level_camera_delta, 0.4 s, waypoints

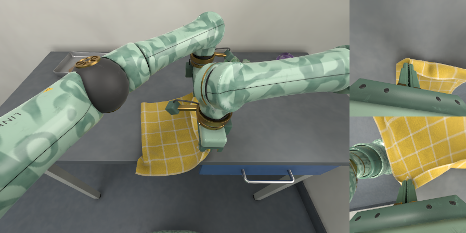R 77 387 204, -1 100 1, 0 -1 100, 2. L 77 390 412, -1 100 0, 0 0 -100, 2. Base. Head 0 52. Camera 1322, 0 79 61, 100 0 0

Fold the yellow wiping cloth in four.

R504502500500501499498 L504502500500500500498 B500500500 E500500
